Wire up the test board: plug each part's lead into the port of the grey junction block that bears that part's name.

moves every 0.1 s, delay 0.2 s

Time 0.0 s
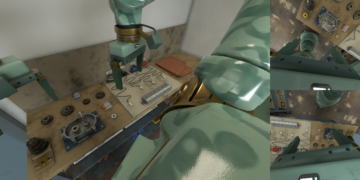C543 R493561322500600500447500415110e562484314 L432563286500600500554500584110e408511217

hold
R500497499 L500497499
R501491499e501492499 L501491499e505484498
R501483499e501483499 L501483499e509473497
R502477499e501478498 L502476499e510470497
R501474499e502479499 L501473499e509472497
R500476500e501478499 L500475500e507474498
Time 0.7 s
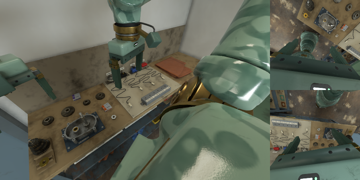C543 R492560322499600500447500415110e561485314 L431562287500600500554500584110e409510217

R499478500e500477499 L500478500e506476498
R500480500e499478499 L500480500e504478498
R500480500e500479499 L500481500e504479499
R500481500e500480500 L500481500e504480499
R500480500e500480500 L500480500e503480499
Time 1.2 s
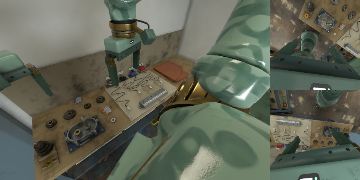C543 R490559324500600500447500415110e559484315 L428560288500600500554500584110e411507217

R499482500e499480501 L500483500e502481499
R499487500e498481504 L499488500e501483500
Re499489504
L500499500
hold
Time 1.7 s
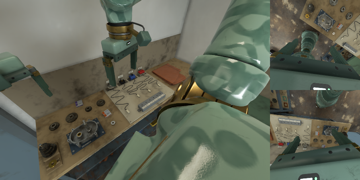C543 R488561326500600500447500415110e556484317 L426563290500600500554500584110e411507218

hold
hold
hold
B499497500
B498493500
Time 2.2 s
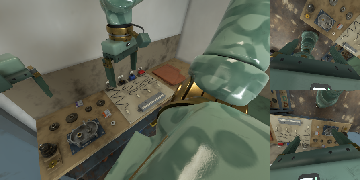C543 R488561326500600500447500415110e556483318 L426563290500600500554500584110e411507218

B497488500
B496482500
B495477500
B493473500
B492470500
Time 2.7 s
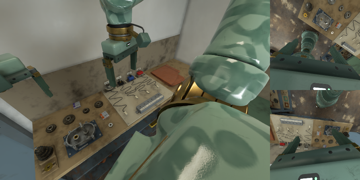C543 R488561326500600501447500415110e555483317 L426563290500600500554500584110e410507218

B492466500
B491463500
B490461500
B490460500
B490458500
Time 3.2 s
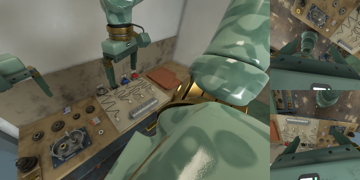C543 R488561326500600500447500415110e555483316 L426563290500600500554500584110e409507217

B490457500
B490458500
B490459500
B490460500
B490462500
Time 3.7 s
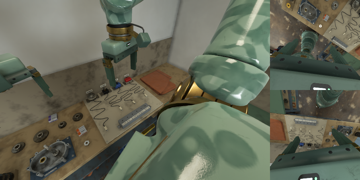C543 R488561326500600500447500415110e554483316 L426563290500600500554500584110e409507217

B491465499
B492469499
B494473500
B495476500
B495481500
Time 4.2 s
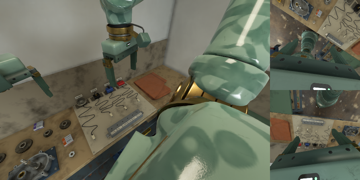C543 R488561326499600500447500415110e554483316 L426563290500600500554500584110e409507217

B496486500
B498491500
hold
hold
hold
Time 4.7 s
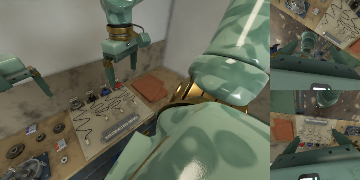C543 R488561326499600500447500415110e555483317 L426563290500600500554500584110e410507218

hold
hold
hold
hold
hold
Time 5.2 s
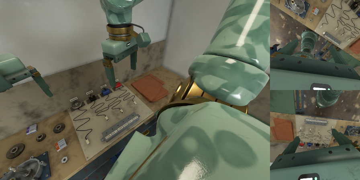C543 R488561326500600500447500415110e556483317 L426563290500600500554500584110e410507218

hold
R500499503500498501500
R500498509500496503500
R500497515499493504500e510510508
R500496521499490506500e512513510
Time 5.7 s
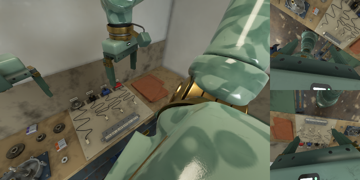C543 R488561327498600500449500414110e556484318 L426563290500600500554500584110e411507219

R501497528499487507500e516519514
R503500534500484508500e518526518
R505504539501481509500e519532520
R508509542501479509500e519536521
R510517545501477509500e516542523
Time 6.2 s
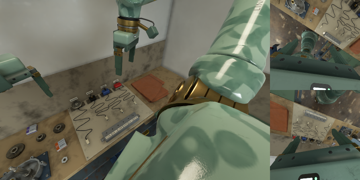C543 R488561342486599497472493404110e564493325 L426563290500600500554500584110e411507218

R510527545502474508500e513548524
R510537542503471507500e507552525
R508546538503469506500e502555524
R504555532503466505500e493557524
R500563524503463504500e486557522
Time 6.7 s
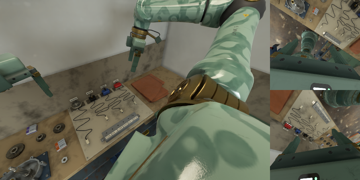C543 R493575365475596488521494403110e572518338 L426563290500600500554500584110e410507218

R495568516502461504500e480555519
R490570507502459503500e474554517
R486569499502457502500e468551513
R482563494502456502500e462544511
R480559489501456501500e460539507
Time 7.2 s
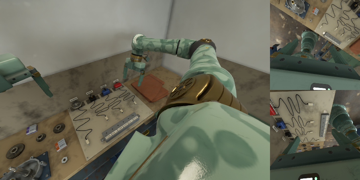C543 R490611374482595473582499442110e563549349 L426563290500600500554500584110e410507218

R479551486501457501500e459533504
R479544485501459501500e459527502
R480536486501462500500e461521500
R482529488500465500500e464518498
R484522490500469500500e469513497
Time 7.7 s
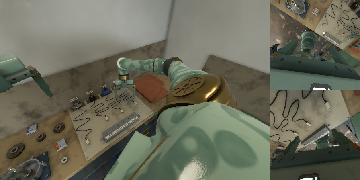C543 R480639367506594468598501519110e542569352 L426563290500600500554500584110e411507218

R487516492500475500500e475508497
R490511494500481500500e481505498
R494507495500487499500
R497503498500493499500
R499501499
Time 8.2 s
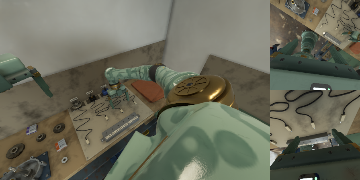C543 R472649363521594473577500564110e525575351 L426563290500600500554500584110e411507218

hold
hold
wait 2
R501506499500500501460 L498496496
R502513498500500501460 L496492493
R502519497500499500460 L494487489
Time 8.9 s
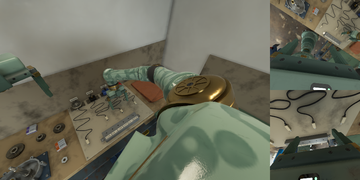C543 R472650363523594474575500566110e523576351 L426563290500600500554500584110e411507218

R501523498501499500460 L492484487
R501525499 L492486488
R500524499 L495490492
R501519500 L498495496
R500513500
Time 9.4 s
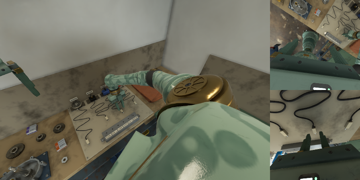C543 R472660362523594475574500567030e521581348 L423557285500600500554500584110e409503213

R500508500 L500500499
R500504500
hold
hold
R500501500500500500470
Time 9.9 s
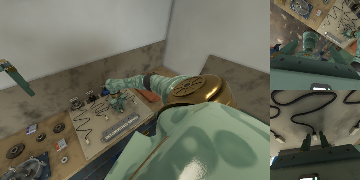C543 R472667362523594475574500567030e519585346 L422555283500600500554500584110e409503212

hold
hold
hold
hold
hold
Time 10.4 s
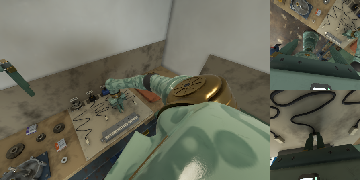C543 R472667362523594475574499567013e518585346 L422555283500600500554500584110e409503212

hold
R499490499501501502500
R499478497503501504500
R499468495507500506500
R498465491510500508500
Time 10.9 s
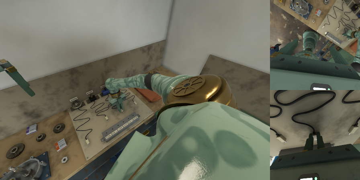C543 R472664362521595477574500567013e520584346 L422555283500600500554500584110e409503212

R496467487512501510500
R495471484513501511500
R494476482513500511500
R494480481513500511500
R493484481513501511500
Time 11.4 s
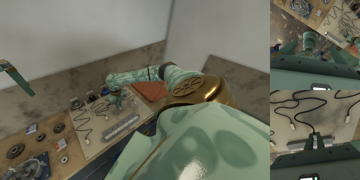C543 R470647356503600498575499566013e537574351 L422555283500600500554500584110e409503212

R493487480513501511500
R493491480514500511500
R493493480514500511500
R493494479514500512500
R492496479514501512500
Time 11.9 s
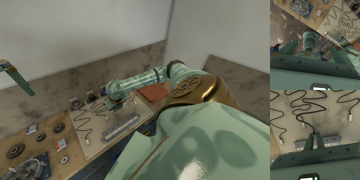C543 R466640345482596523576499565013e544571351 L422555283500600500554500584110e409503212

R492498480514501511500
R492499481514500511500
R492501480514500512500
R492503480514501512500e491527486
R493505481515501512500e490528484
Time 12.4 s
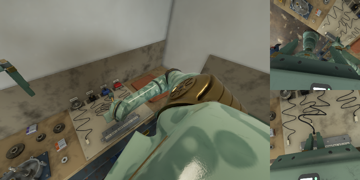C543 R462638334462580546577499564013e543580348 L422555283500600500554500584110e409503212

R493507483515500512500
R493510484514500511500
R493512484514501511500
R494514486513501511500
R495515490512500510500
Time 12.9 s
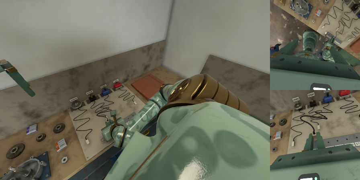C543 R458643324448555565578500563013e539595338 L422556283500600500554500584110e409503212

R497515494510500508500
R498513497507500505500
R500509499503500503500
R500505500
hold
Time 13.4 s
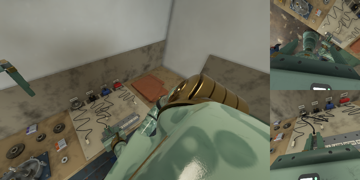C543 R455650320441534573578500562013e535606329 L422555283500600500554500584110e409503212

hold
hold
R496502496
R493505492
R495504494
R498502498
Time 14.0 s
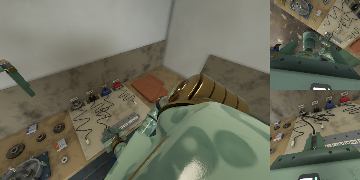C543 R455651319441534573578501562013e534606328 L422556283500600500554500584110e409503212

R500503499
R501505500
R501507500
R500508500
R500509501
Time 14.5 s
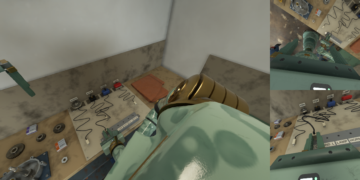C543 R453654317441534573578501563013e533608326 L422555283500600500554500584110e409503212

R500510501
R500510501
R500510501
hold
hold
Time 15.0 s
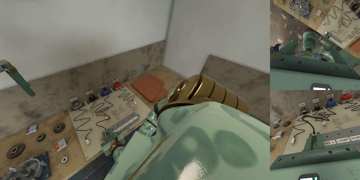C543 R453656318441532574578501562013e532609325 L422555284500600500554500584110e408503212

R500505501
R500501501
R500500501
hold
hold
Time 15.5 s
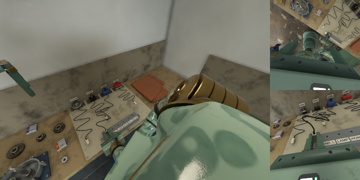C543 R453656317441533574578500562013e532609325 L422556283500600500554500584110e409503212

R500499500500500500510
hold
hold
R501500500
R502498499499500499500
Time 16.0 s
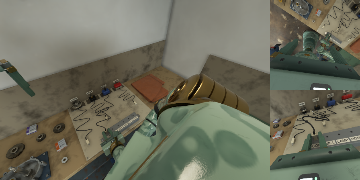C543 R453655317441534573578501562023e533609325 L422555283500600500554500584110e409503212

R503493496498500498500
R504489495495500496500e502495507
R504486496491500493500
R502483498489500491500
R501481500487500490500
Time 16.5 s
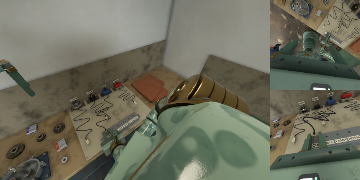C543 R455653316442539572578500562023e533607327 L422555283500600500554500584110e409503212

R500481503486500489500
R499481506485500489500
R498482508485500489507
R498484509486500489500
R497485510486500489500
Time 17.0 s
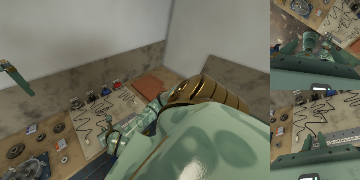C543 R455643318453565559578501562023e535601334 L422555283500600500554500584110e409503212

R497486512485500488500
R497488513485500488500
R497490514485500489500
R496492515485500489500
R496493516485500488500
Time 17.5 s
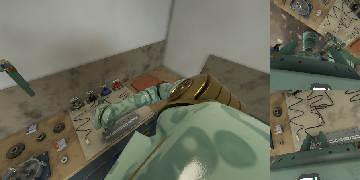C543 R453635324469587538578500562030e532593341 L422555283500600500554500584110e409503212

R496494516486500488500
R496496517486500489500
R496499518485501489500
R496501519485501489500
R496504518485500489500
